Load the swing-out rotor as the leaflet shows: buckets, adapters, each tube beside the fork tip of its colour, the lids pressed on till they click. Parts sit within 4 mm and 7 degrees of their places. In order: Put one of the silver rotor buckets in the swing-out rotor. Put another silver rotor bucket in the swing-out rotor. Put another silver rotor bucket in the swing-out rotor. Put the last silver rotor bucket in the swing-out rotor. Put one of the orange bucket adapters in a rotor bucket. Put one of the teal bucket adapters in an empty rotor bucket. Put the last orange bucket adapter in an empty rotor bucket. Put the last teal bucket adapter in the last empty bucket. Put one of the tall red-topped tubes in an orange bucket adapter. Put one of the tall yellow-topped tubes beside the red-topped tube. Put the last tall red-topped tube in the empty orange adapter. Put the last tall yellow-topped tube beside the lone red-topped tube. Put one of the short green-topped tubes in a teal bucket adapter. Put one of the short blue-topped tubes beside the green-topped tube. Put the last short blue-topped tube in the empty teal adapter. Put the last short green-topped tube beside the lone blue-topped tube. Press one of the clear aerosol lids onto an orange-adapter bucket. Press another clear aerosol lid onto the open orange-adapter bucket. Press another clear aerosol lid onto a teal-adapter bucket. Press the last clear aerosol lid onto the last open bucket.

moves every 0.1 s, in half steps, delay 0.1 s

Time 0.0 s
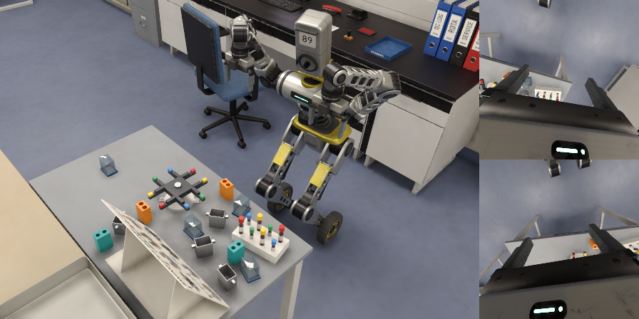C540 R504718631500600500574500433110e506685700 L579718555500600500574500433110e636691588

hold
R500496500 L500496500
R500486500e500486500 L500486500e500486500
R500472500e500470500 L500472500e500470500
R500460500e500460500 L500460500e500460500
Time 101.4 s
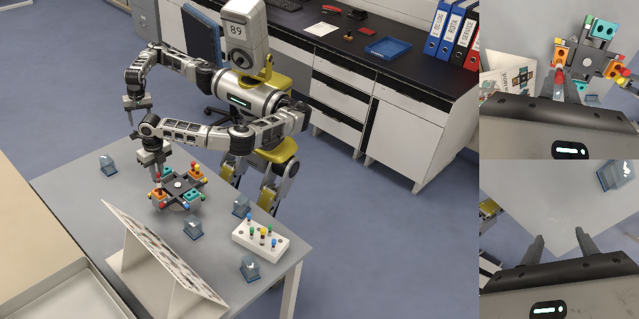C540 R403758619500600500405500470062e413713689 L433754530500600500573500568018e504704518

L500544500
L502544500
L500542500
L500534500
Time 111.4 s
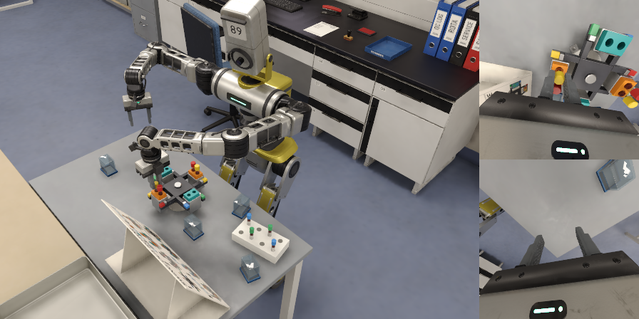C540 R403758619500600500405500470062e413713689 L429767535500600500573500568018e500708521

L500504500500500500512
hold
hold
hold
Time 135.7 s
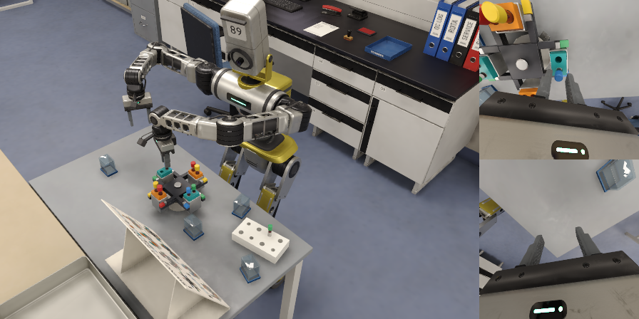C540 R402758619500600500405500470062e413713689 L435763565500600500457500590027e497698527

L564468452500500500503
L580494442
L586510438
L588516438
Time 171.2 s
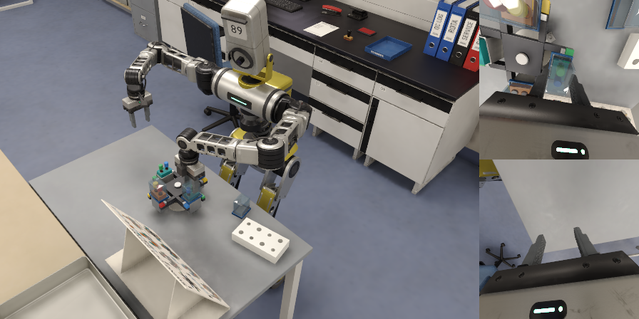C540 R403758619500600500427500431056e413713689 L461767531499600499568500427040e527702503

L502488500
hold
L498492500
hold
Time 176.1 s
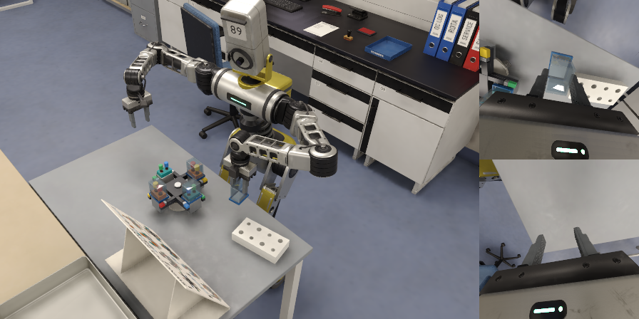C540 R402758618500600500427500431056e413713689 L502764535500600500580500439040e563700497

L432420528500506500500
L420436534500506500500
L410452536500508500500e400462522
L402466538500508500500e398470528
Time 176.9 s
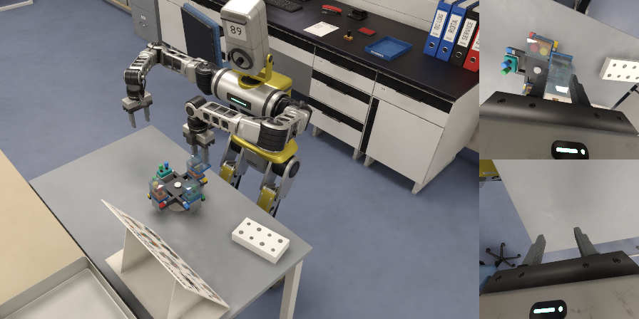C540 R402758618500600500427500431056e413713689 L464745550501600500573499432040e522688509

L398486540500506502500e414500558
L398492540500506502500e416506566
L400504538500506502500e422514568
L408516534500506502500e430520568
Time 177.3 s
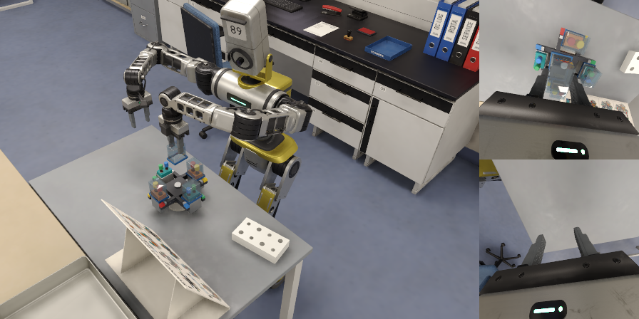C540 R402758619500600500427500431056e413713689 L442743559501600500570499429040e504689523

L436530524500506502500
L464536512
L486524502
L496510498
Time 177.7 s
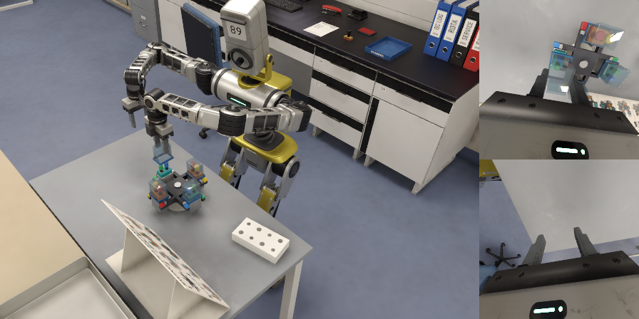C540 R402758618500600500427500431056e413713689 L432749563500600500568500427040e496693530

L500502498
hold
hold
L500508500
L502518500
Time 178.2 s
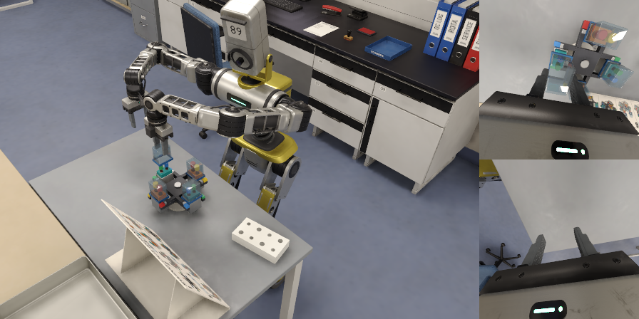C540 R402758618500600500427500431056e413713689 L432749563500600500568500427040e497693530

L502542500
L500564500
L500568500
L500558500500502500500
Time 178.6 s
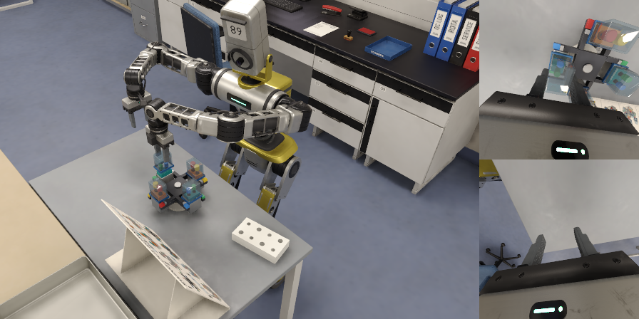C540 R402758618500600500427500431056e413713689 L433761562500600500568500427040e496699529

L500540500
L500524500
L500510500
hold
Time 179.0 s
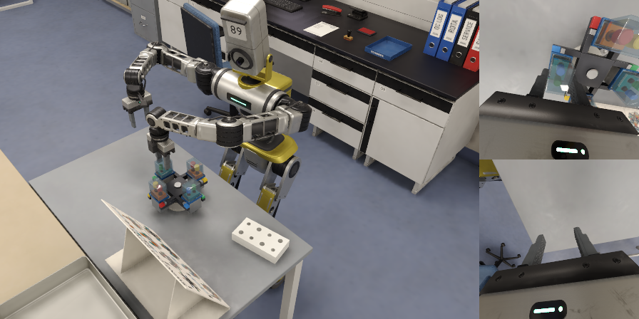C540 R402758619500600500427500431056e413713689 L433766563500600500567500426040e495702528

hold
L500516500
L500524500
L500532500
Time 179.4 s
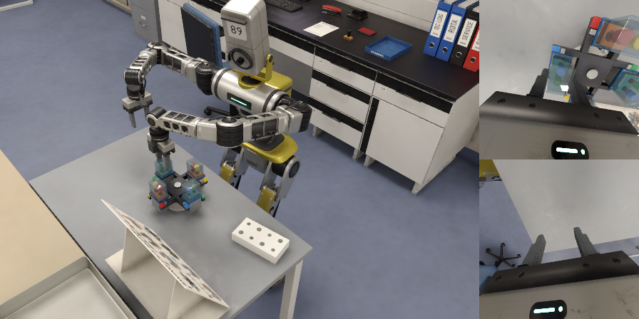C540 R403758619500600500427500431056e413713689 L433767562500600500568500426040e495702528

L500536500
hold
L500534500
L500522500
L500506500
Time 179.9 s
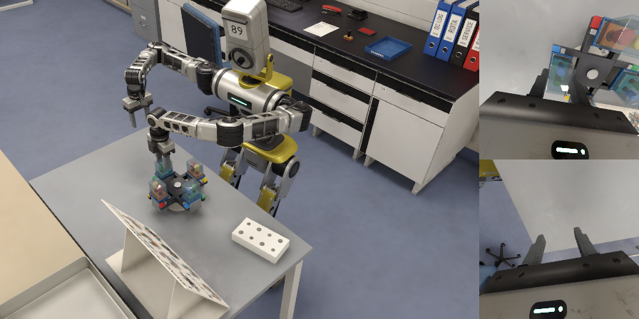C540 R403758619500600500427500431056e413713689 L432767562500600500568500426040e495702529

L500496500
L500490500
L500488500
hold
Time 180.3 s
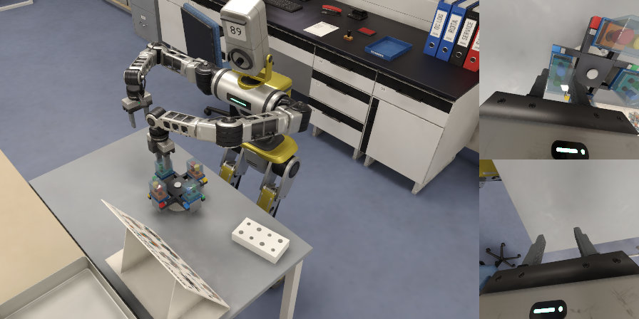C540 R402758619500600500427500431056e413713689 L432766563500600500567500426040e495702528

hold
hold
L500504500
L500508500
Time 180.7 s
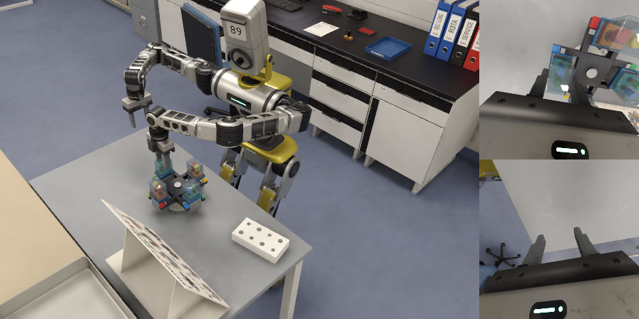C540 R402758618500600500427500431056e413713689 L432765562500600500567500426040e495702528

L500508500
L500506500500500500516
hold
hold
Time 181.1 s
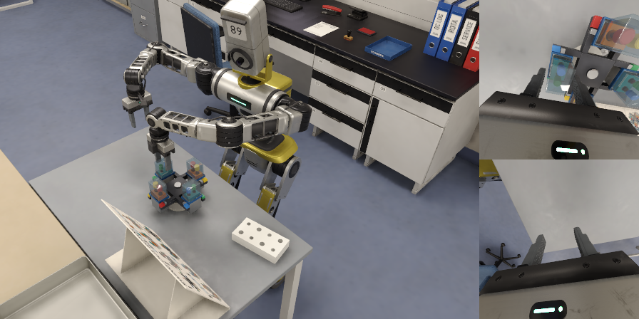C540 R402758618500600500427500431056e413713689 L432767562500600500568500426056e495703528

hold
L502496502
L502474502
L502448498
L516430492
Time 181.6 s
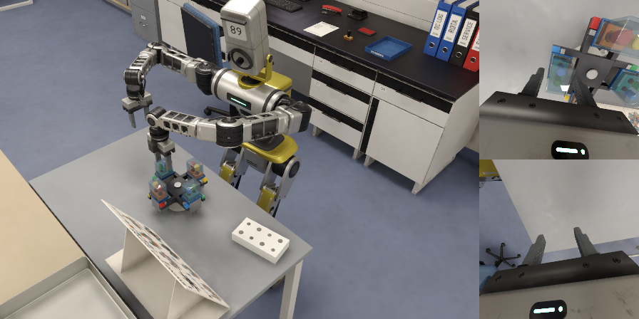C540 R402758618500600500427500431056e413713689 L433763563500600500567500426056e496700528

L536428486500500500504
L564446476
L586468470e566466442
L596480466
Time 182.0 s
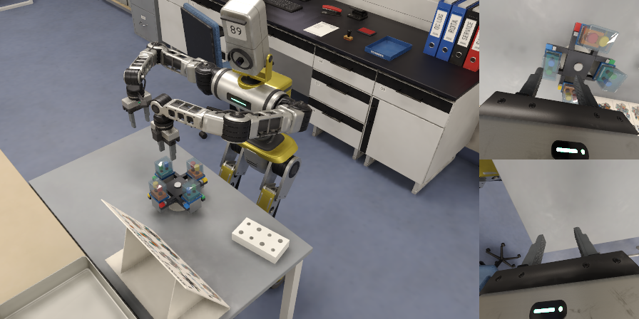C540 R402758619500600500427500431056e413713689 L440751560500600500567500426060e502693523

L598482466
L596482466
L596480466
L596482464
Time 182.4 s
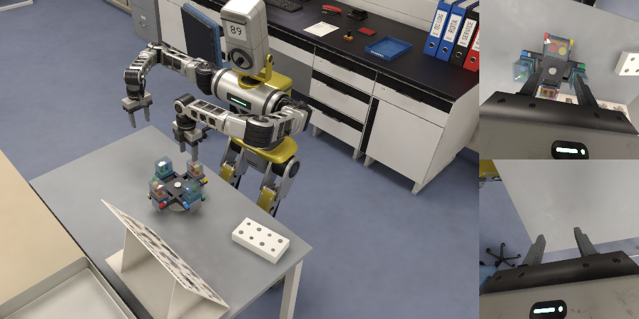C540 R402758619500600500427500431056e413713689 L464746552499600500567500426060e524688508

L598482464e594492466
L598482466e600492472
L596482466
L592482466
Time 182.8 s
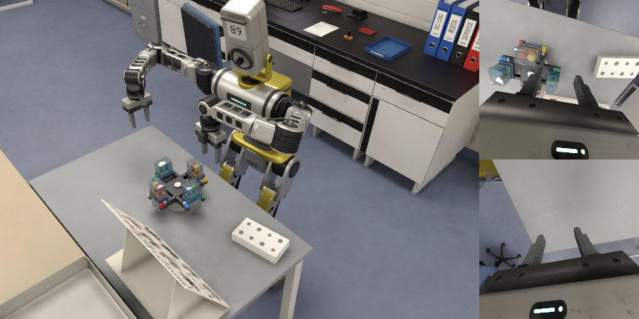C540 R402758619500600500427500431056e413713689 L485742544499600500567500426060e546688501

L586484468
L570486476
L550490484
L524496490
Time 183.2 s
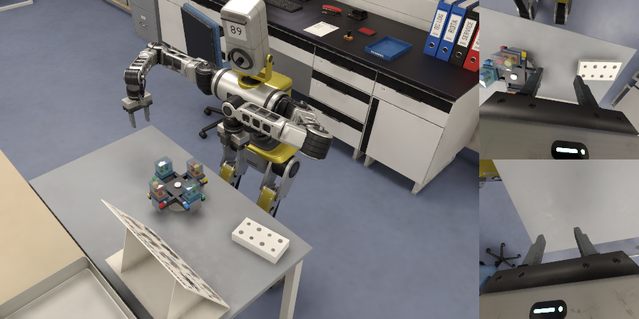C540 R402758618500600500427500431056e413713689 L501738539499600500567500426060e563690500

L508500496
hold
hold
hold
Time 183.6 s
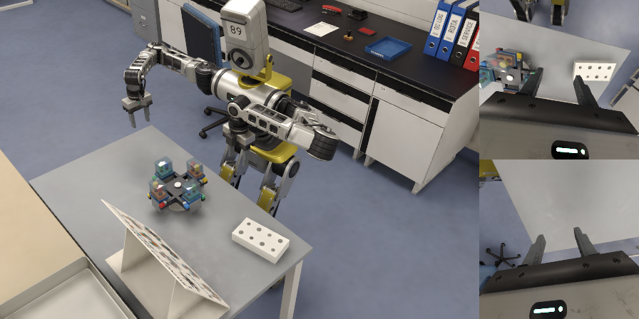C540 R402758619500600500427500431056e413713689 L503738538500600500567500426060e564691500

hold
hold
hold
hold
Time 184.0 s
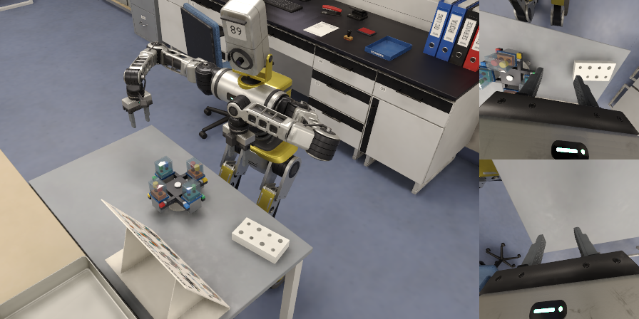C540 R402758619500600500427500431056e413713689 L503738538500600500568500426060e564691500

hold
hold
hold
hold
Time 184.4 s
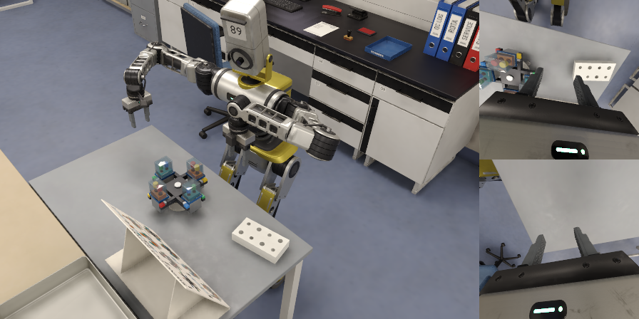C540 R402758619500600500427500431056e413713689 L503738538500600500568500426060e564691500

done
